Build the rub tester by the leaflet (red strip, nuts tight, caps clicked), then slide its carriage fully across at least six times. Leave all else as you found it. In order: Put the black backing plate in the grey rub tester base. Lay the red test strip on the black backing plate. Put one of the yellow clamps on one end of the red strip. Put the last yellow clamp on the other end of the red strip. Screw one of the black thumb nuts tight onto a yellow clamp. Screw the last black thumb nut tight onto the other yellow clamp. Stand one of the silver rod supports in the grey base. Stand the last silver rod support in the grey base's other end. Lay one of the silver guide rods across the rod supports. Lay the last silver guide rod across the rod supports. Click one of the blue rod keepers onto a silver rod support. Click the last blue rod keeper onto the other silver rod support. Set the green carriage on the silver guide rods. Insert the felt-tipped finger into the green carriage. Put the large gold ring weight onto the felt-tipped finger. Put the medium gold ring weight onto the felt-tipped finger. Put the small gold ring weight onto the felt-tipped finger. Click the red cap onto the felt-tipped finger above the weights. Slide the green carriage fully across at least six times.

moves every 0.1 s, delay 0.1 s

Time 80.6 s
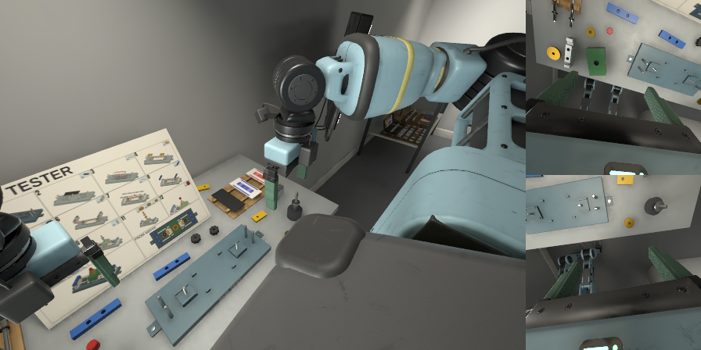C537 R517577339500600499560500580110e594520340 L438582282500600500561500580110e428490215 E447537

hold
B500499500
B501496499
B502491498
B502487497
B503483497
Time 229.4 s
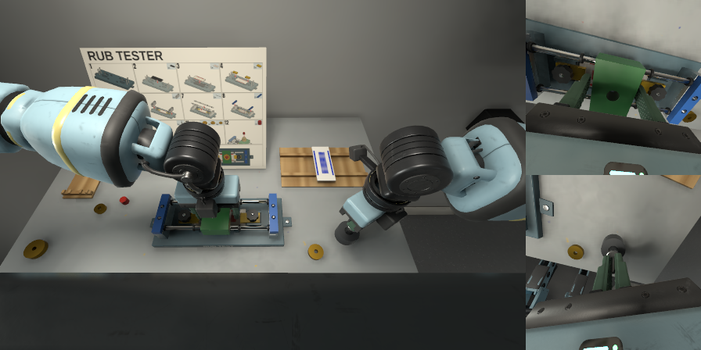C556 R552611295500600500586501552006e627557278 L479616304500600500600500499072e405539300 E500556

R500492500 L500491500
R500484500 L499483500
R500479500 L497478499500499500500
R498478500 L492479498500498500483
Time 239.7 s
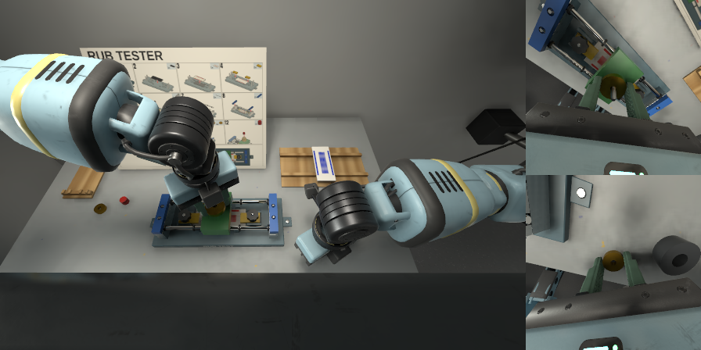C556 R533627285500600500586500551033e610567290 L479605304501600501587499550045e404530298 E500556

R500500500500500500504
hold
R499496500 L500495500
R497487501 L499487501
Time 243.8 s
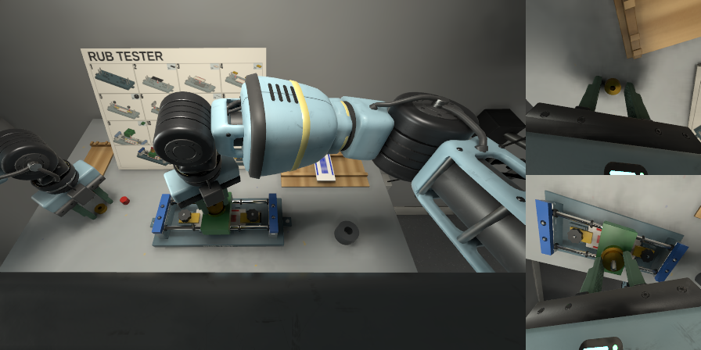C556 R478603303498600501587501550033e556554306 L401628314500600500550500587036e362541254 E500556

hold
hold
hold
hold
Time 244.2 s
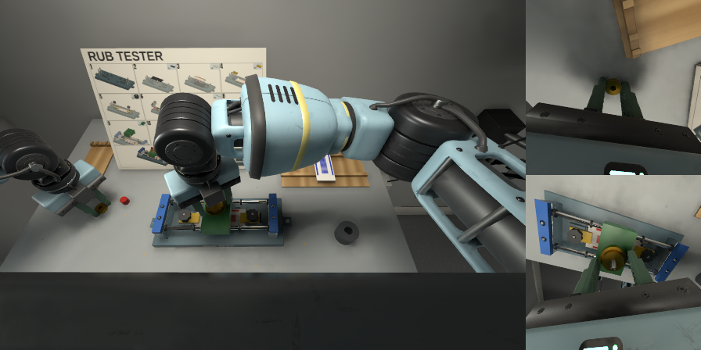C556 R478603303498600501587501550047e556554306 L401628314500600501550500587024e362541254 E500556

R499495500 L501498499
R499486501 L503490498
R504477504 L513482498
R512470511e511481504 L528477496
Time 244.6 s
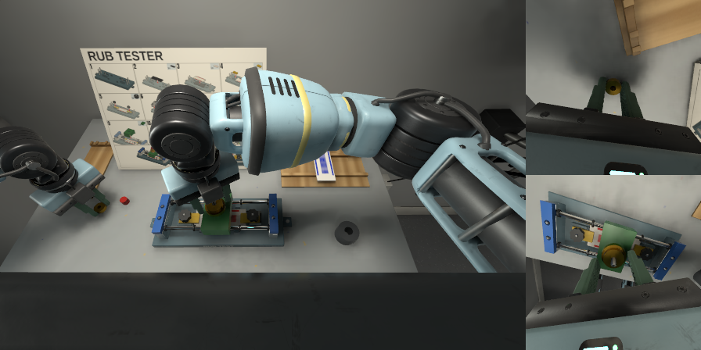C556 R479598303498600501587501550047e557552306 L403624313500600500550500587024e362541254 E500556

R523473520e521482504 L539476495
R533484530 L545477495
R539496534499501499500 L549478495e512488526
R541506535 L550480493
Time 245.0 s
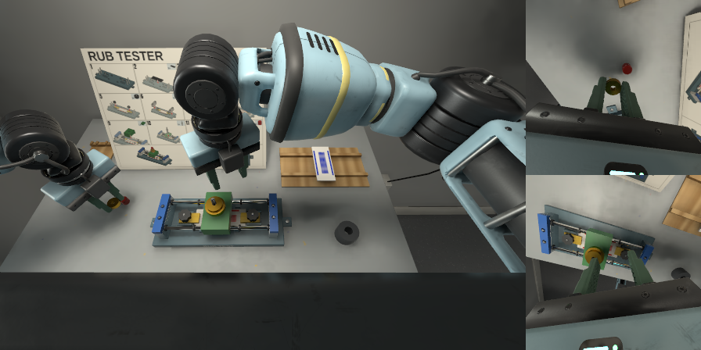C556 R491590314498600501587501550047e568547307 L422614311499600500550500586024e366537262 E500556

R540510535 L549479493
R540509536 L548477495500499499500
R539509535500501499500e527500495 L547477495
R538510536e524499495 L548476495
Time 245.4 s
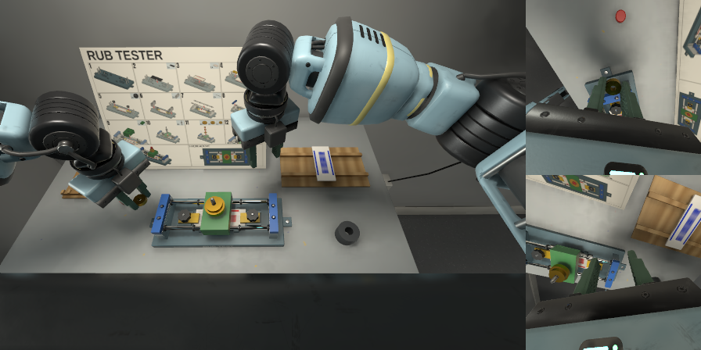C556 R508594330499600500587501549047e581548305 L442604308499600500549500587024e374532275 E500556

R532512530 L547475496
R523515520 L548476496e534484531
R511511511 L548477496e537481529
R504506504 L548479496e538484527
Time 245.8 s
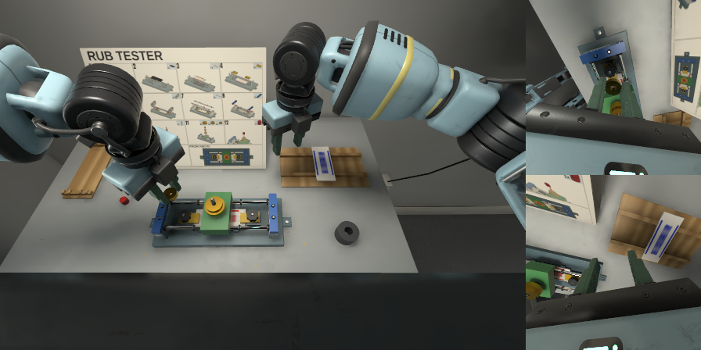C556 R518599339499600500587501549047e587549304 L460595306499600500549500587024e385527285 E500556

L541486496e535489522
L530495497e525494515
L517501498
L507501500
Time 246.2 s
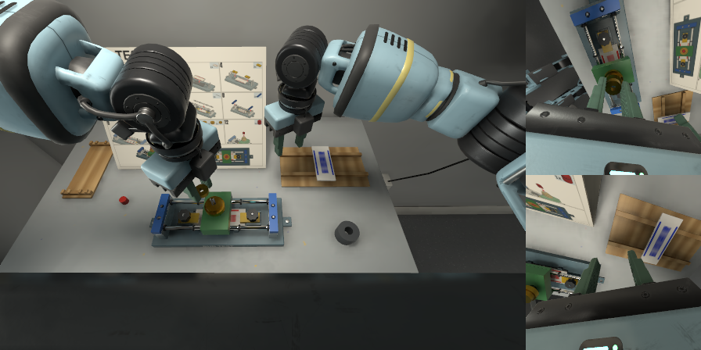C556 R518600340499600501587500549047e587550304 L476591305499600500549500587024e401522295 E500556

hold
R500500500
hold
hold
L504503498501500501500
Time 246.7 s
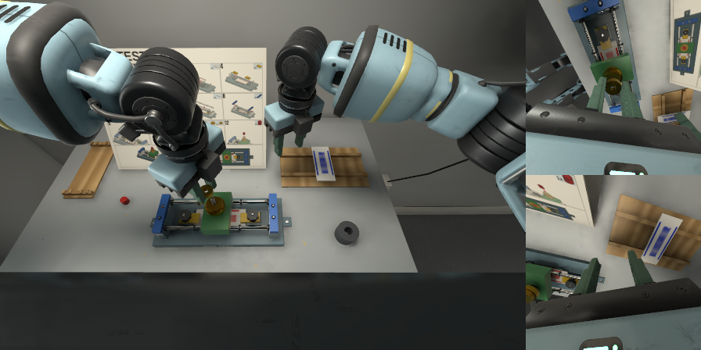C556 R518600339500600500587500549047e587550304 L477591305500600500549500587024e401522296 E500556

L507505496503500502500
L507508496503500502500
L504510498
L501510499500500501500
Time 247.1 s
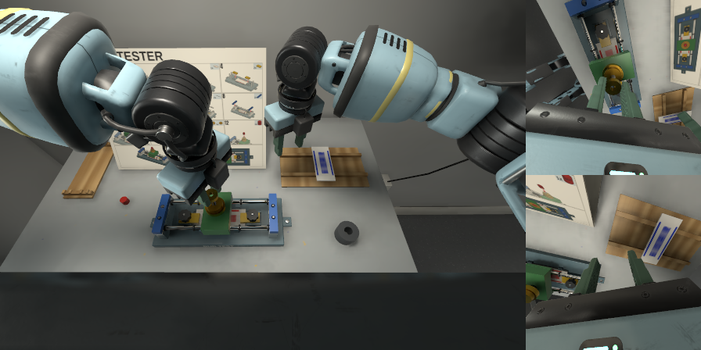C556 R518600339499600500587500549047e587550304 L479594303497600503549498587024e405523298 E500556

L499508500
L500509500
L500511500
L499513500
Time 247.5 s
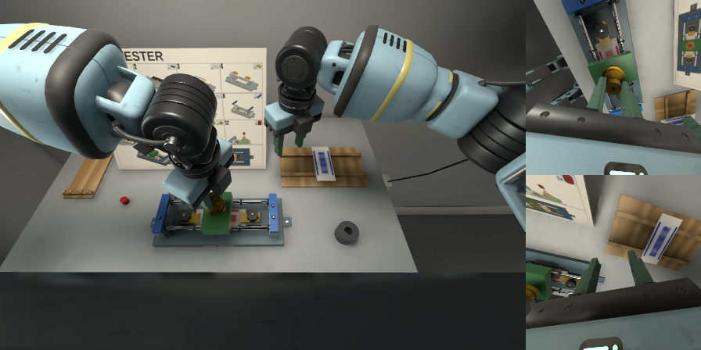C556 R518600340499600500587500549047e587550304 L479597303497600504549498587024e405524299 E500556

L499513500
L499511500
hold
hold
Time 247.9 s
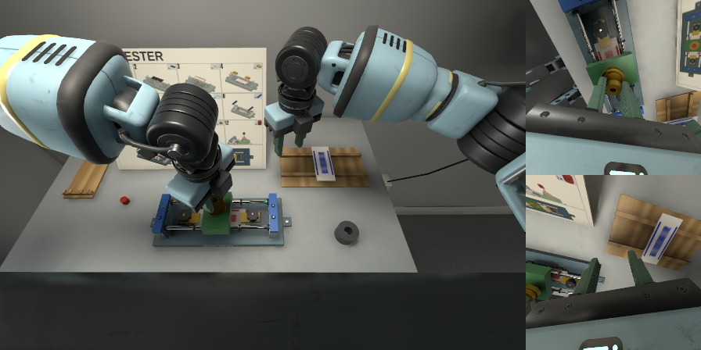C556 R518600340499600500587500549047e587550304 L479600304497600503549498587024e405526299 E500556

R500500501 L498505500499500499500
L498505500497500496500
L499506500496500494500
L499506500495500492500
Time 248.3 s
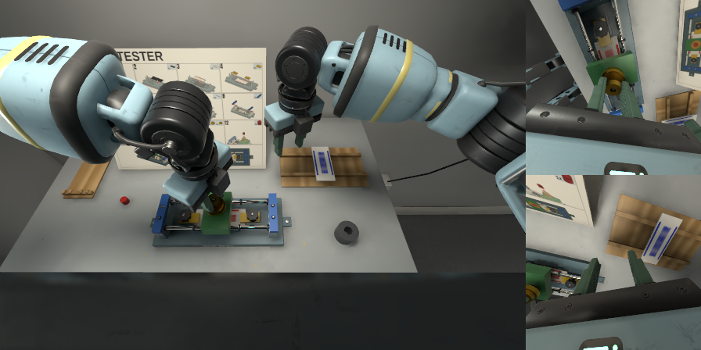C556 R518600340499600500587500549047e587550304 L479600304503600500549498587024e402528298 E500556

L499505500495500493500
L499504500496500495500
hold
hold
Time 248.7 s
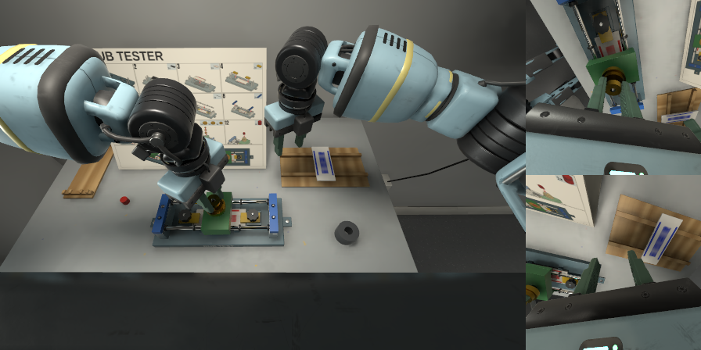C556 R518600340499600500587500549047e587550304 L479600303511599495549499587024e398530296 E500556

hold
hold
L500502500
L500502500500500500500
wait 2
L500500500
L500499500500500500516
hold
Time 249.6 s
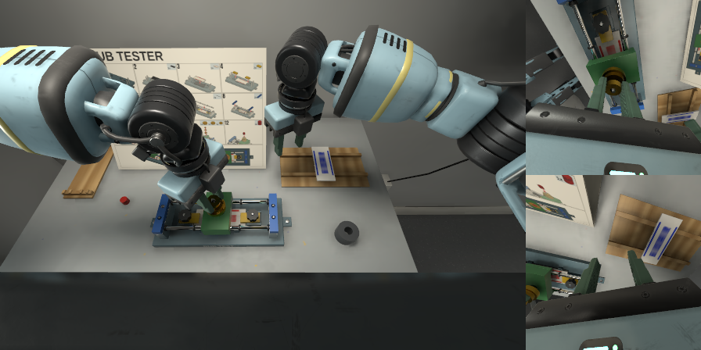C556 R518600340500600500587500549047e587550304 L479601303511599495549499587024e398531295 E500556

hold
hold
hold
hold
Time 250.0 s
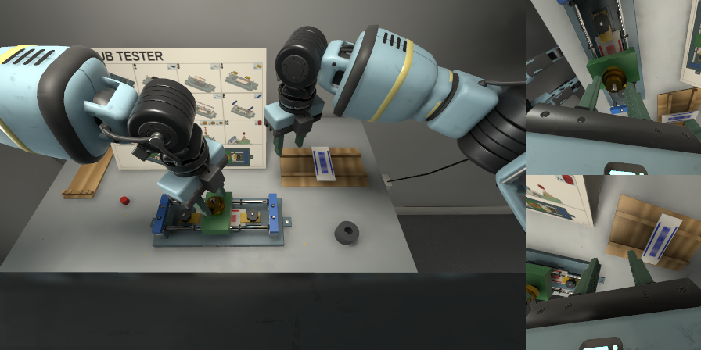C556 R518600340500600500587500549047e587550304 L479600303511599495549499587040e398531296 E500556

hold
hold
hold
L500498500
L499492501e498491498
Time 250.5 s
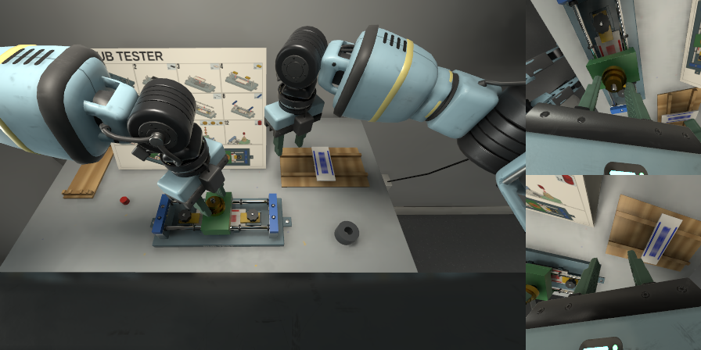C556 R518600340500600500587500549047e587550304 L479600303511599495549499587040e398530295 E500556

L496486502
L484487507500498501500
L470494513500497501493
L458503517500496502500
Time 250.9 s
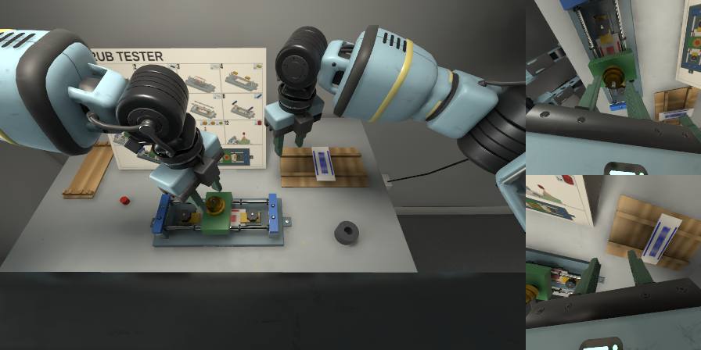C556 R518600340499600500587500549047e587550304 L476596305510599495548499588040e395527294 E500556

L452511516500495503500
L450516512501494503500
L450518507501494503500e471509473
L450518504501494503500e472507471
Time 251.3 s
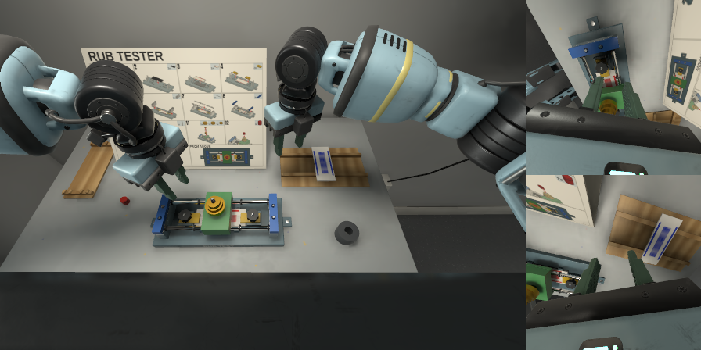C556 R518600340499600500587500549047e587550304 L457599311508600496542500591033e382531284 E500556

L450517505501494503500e475508471
L449517507501494503500e479508472
L450518509501494503500
L451519511501495503500
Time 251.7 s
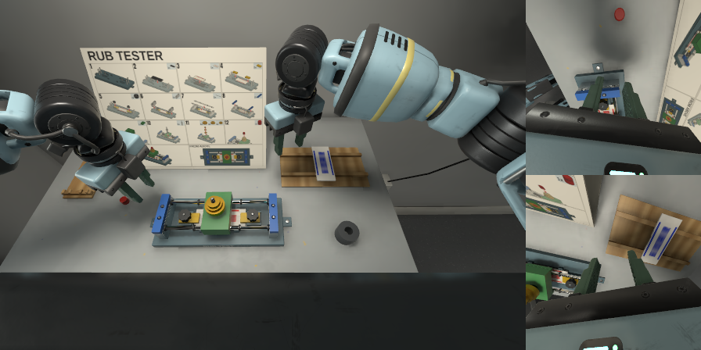C556 R518600340499600500587500549047e587550304 L435607314504600498534500594033e372534271 E500556

L455520510501495503500
L467519508501496502500
L480517505
L492510503
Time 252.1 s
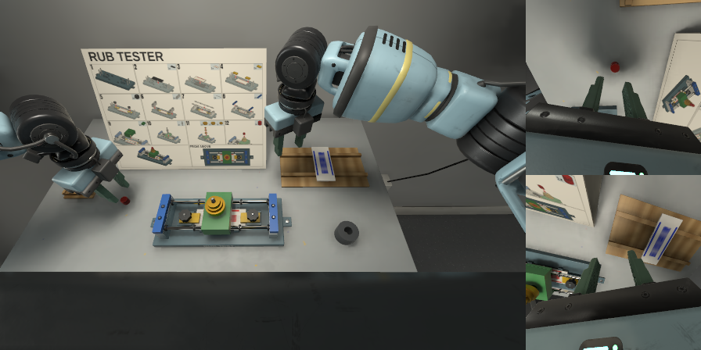C556 R518600340500600500587500549047e587550304 L416616319501600499526500596033e367539263 E500556

hold
hold
hold
L500506500500499501500
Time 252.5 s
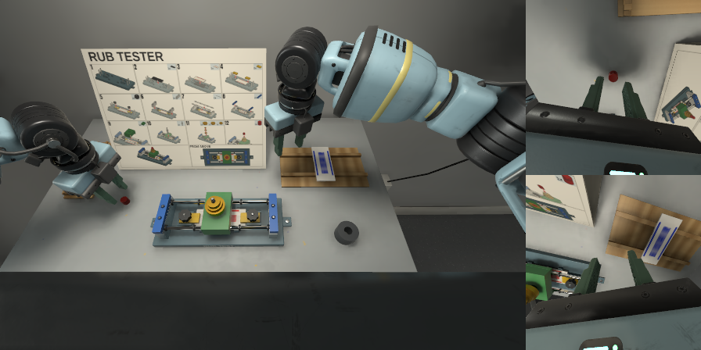C556 R518600340499600500587500549047e587550304 L415618319500600500526500596033e366539263 E500556

L499513501
L499518500
L500520500
L500516500e503502506
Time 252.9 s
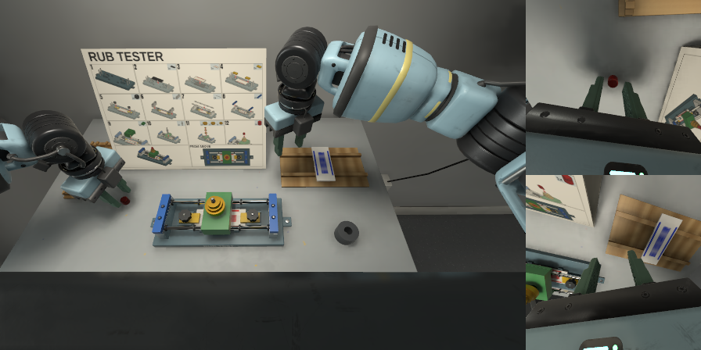C556 R518600340500600500587500549047e587550304 L415624319500600500526501597033e367541264 E500556

L500510500501500500468
L500504500
hold
hold
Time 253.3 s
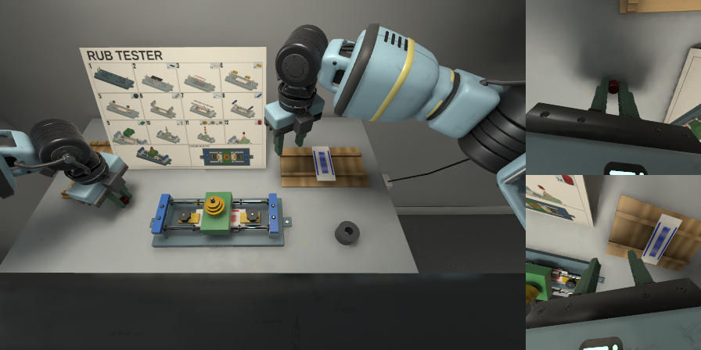C556 R518599339499600500587500548047e587550304 L415627319500600501526500597017e368541265 E500556

L500499500
L503491499500497500500
L508482498500491500500
L521475494500482500500
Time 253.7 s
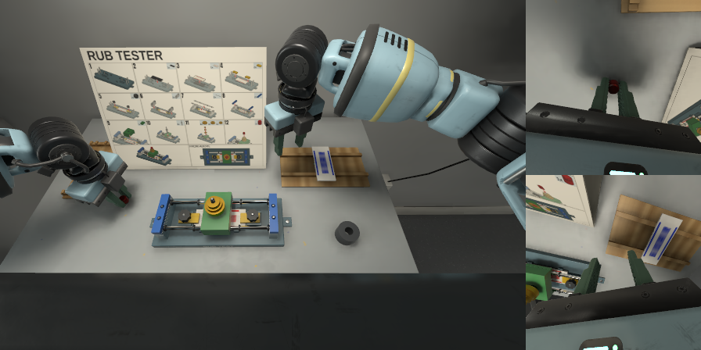C556 R518600339500600500587500548047e587550304 L416624318500600501522499597017e368540265 E500556

L533472490500473500500
L542471487500466500500
L545473487500462500500e513488520
L545475487500461500500e516487523
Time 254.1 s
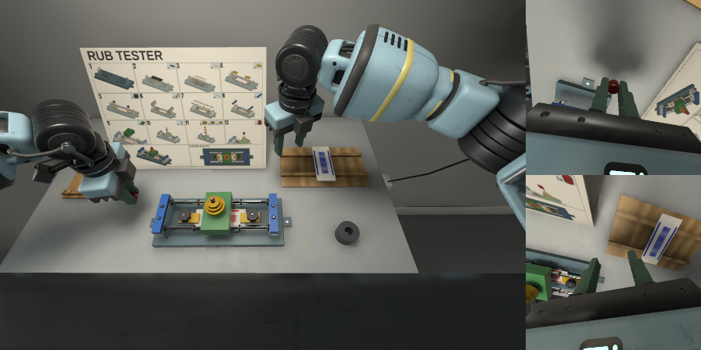C556 R518600339500600500587500549047e587550304 L430613314499600501481499598017e369537268 E500556

L545475488500461499500e519486524
L545475489500460499500
L545475489500460500500
L545476489500460500500
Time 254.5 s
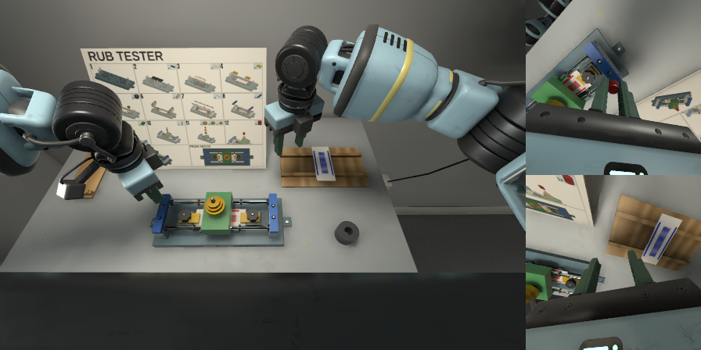C556 R518600340500600500587500549047e587550304 L452601308499600500425499566017e381531282 E500556

L546476489500460499500e532483526
L548476488500461499500e537480526
L547479489500465500500e540482525
L538489491500473500500e533488519
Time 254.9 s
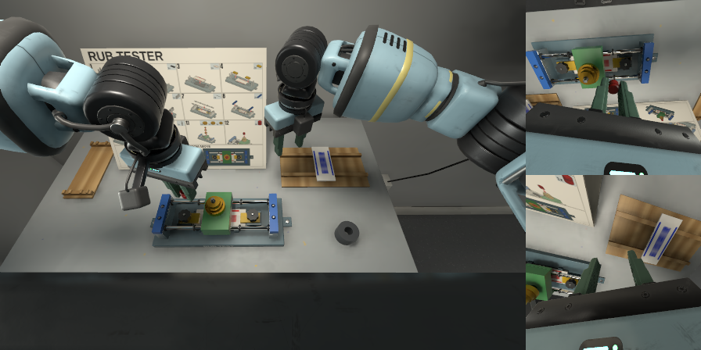C556 R518600339500600500587500548047e587550304 L472591303499600500401499517017e396523293 E500556

L526498494500482499500
L513502497500491499500
hold
L500500500500499500500
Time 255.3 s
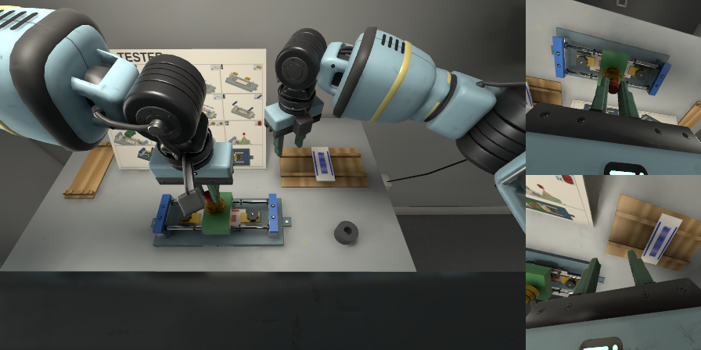C556 R518601340500600500587500549047e587550304 L479592302499600500400499500017e403523297 E500556

hold
hold
L500503504
L500506508
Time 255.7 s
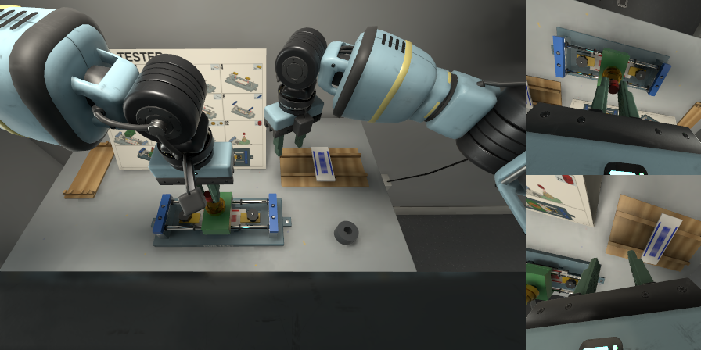C556 R518601340500600500587500549047e587550304 L479591302499600500400499500017e403523297 E500556

L500508506500500501500
L500509503
L500508501
L500507500
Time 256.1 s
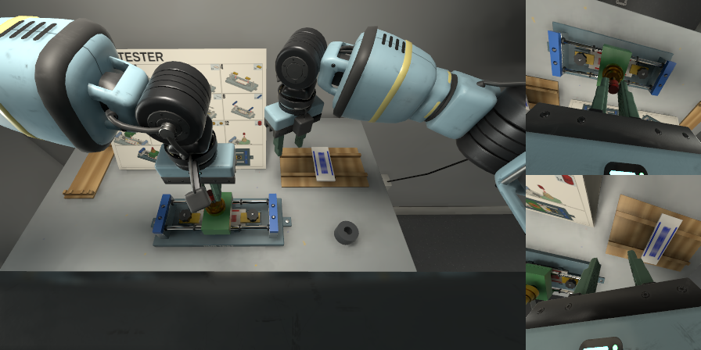C556 R518601340499600500587500549047e587550304 L479595304498600500400498500017e404525298 E500556

L500507500
L500508500
L500508500
L500508500
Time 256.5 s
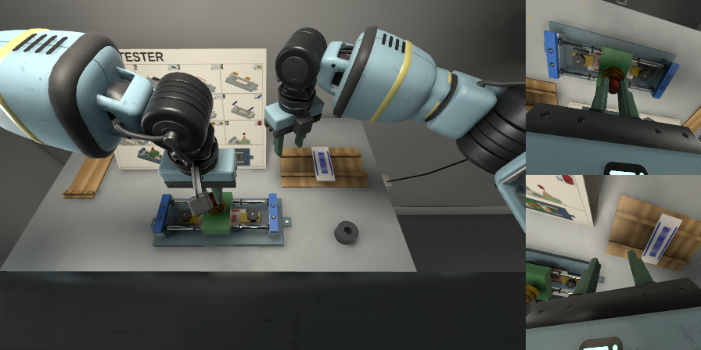C556 R518601340500600500587500549047e587550304 L479598304499600500400499500017e404526298 E500556

L500508500
L499511500
L499511500
hold
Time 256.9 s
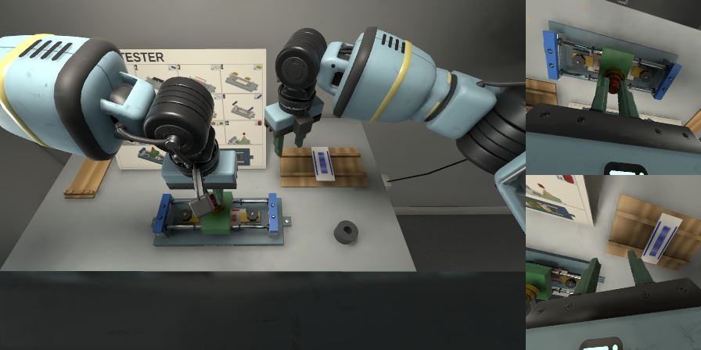C556 R518601340499600500587500549047e587551305 L479599304499600501400499500017e404527299 E500556

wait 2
L499505500
L499501500
L499498500
L499496500
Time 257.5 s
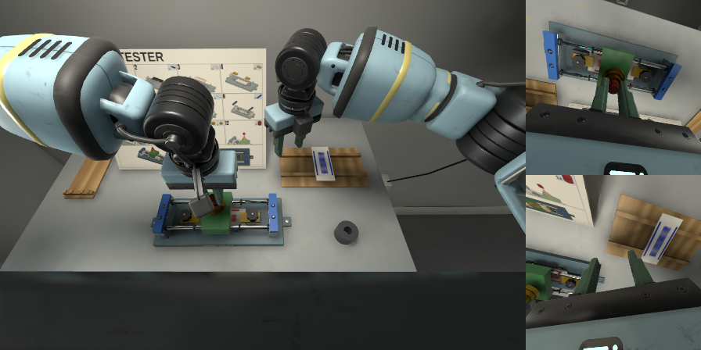C556 R518601340499600500587500549047e587550304 L479599304499600500400499500017e404527298 E500556

hold
hold
hold
L500501500
L500502500500500500540
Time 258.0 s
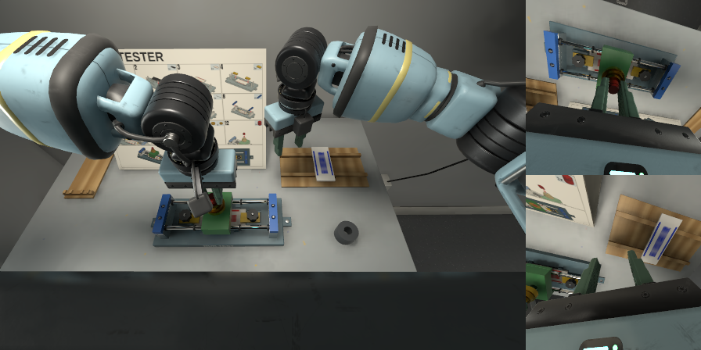C556 R518601340499600500587500549047e587550304 L479598304499600500400499500017e404527298 E500556

L500502500500500500540
L500501500500500500540
L500500500500500500535
hold
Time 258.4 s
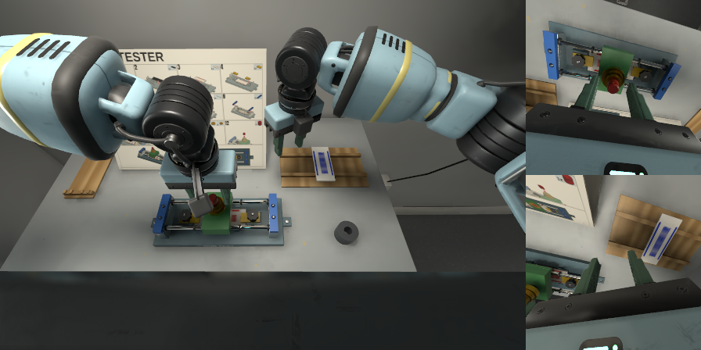C556 R518601340500600500587500549047e587550304 L479599304499600500400499500061e404527298 E500556

hold
L500502500
L500509500
L500517499e503507503
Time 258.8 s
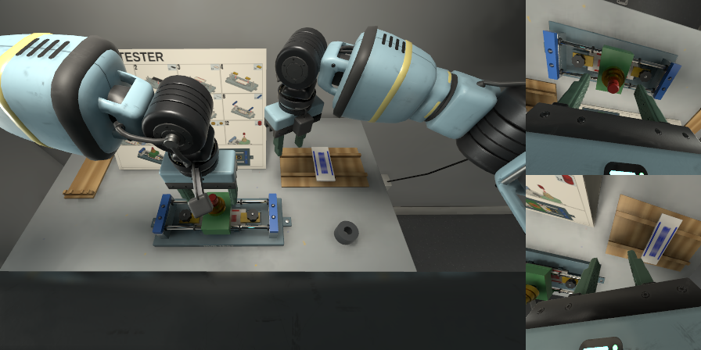C556 R518601340500600500587500548047e587550304 L479599304499600500400499500074e404528298 E500556

L500524499500501500500e502510503
L500526500e502514503
L500523500e501512502
L500521499499500500500e502512503
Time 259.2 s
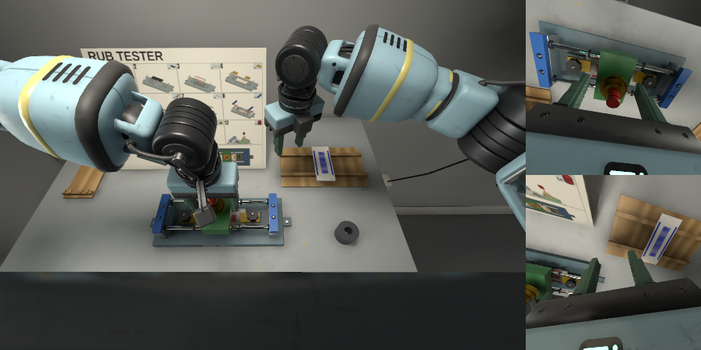C556 R518600340499600501587500548047e587550304 L479607304499600500400499501074e405531299 E500556

L500510500
L500503500
hold
L500500500500500500460
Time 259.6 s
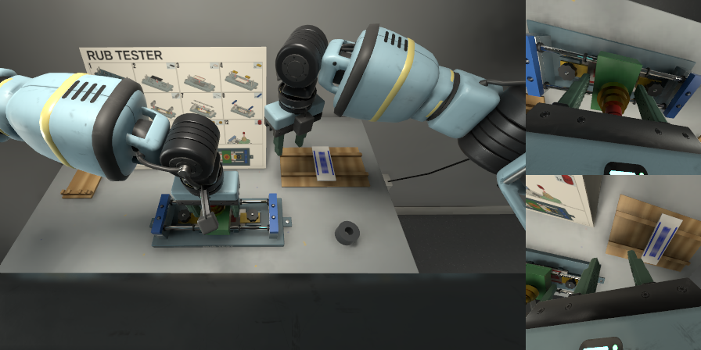C556 R518599339499600500587500548047e587550304 L479612303499600500400499501074e405534300 E500556

L500500500500500500460
L500500500500500500460
L500500500500500500460
L499500500500500500490
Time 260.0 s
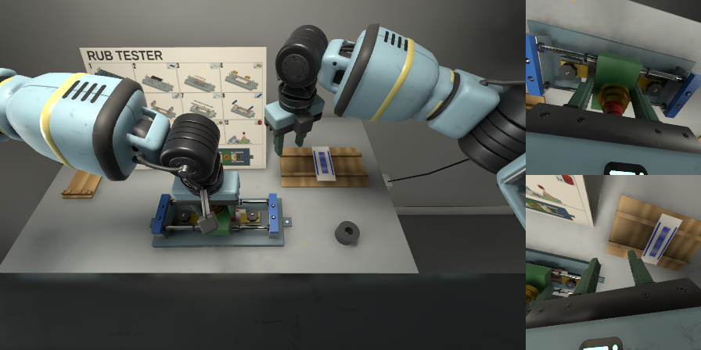C556 R518600339500600500587500548047e587550304 L479612303499600500400499501058e405534300 E500556

L496500500500500500490
L492500500500500500490
L490500500
L490500500
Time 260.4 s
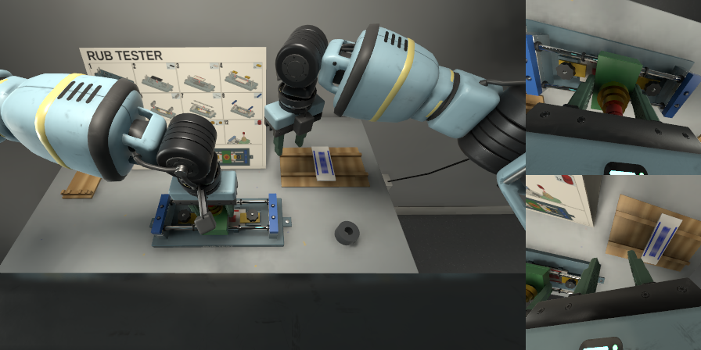C556 R518600339499600500587500549047e587550304 L477612303500600500400500500058e403534298 E500556

L490500500
L491500500
L494500500
hold
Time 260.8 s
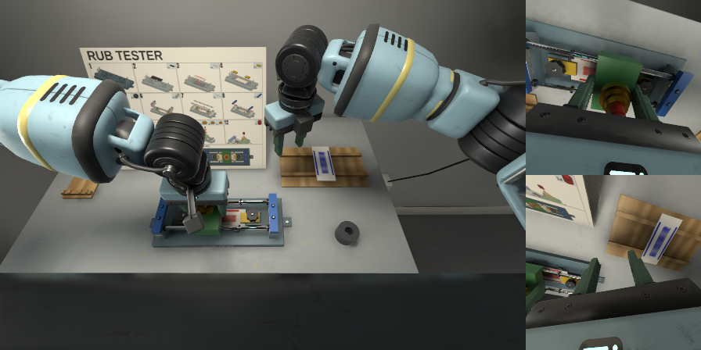C556 R518600339499600500587500549047e587550304 L473612303500600500400500500058e399534297 E500556

hold
hold
L508500500
L519500500
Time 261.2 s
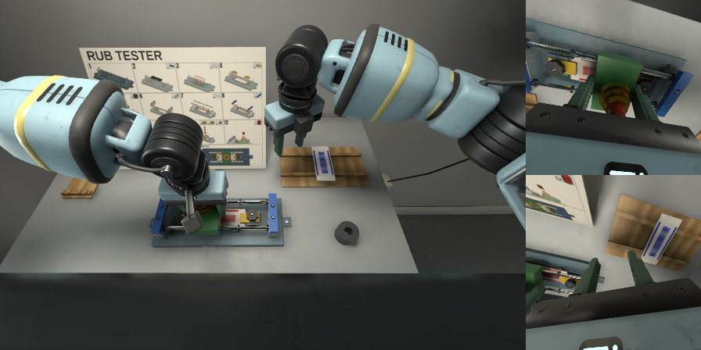C556 R518600339499600500587500549047e587550304 L473612303500600500400500500058e399534297 E500556

L527500500
L527500500e526499511
L517500499
L504500500
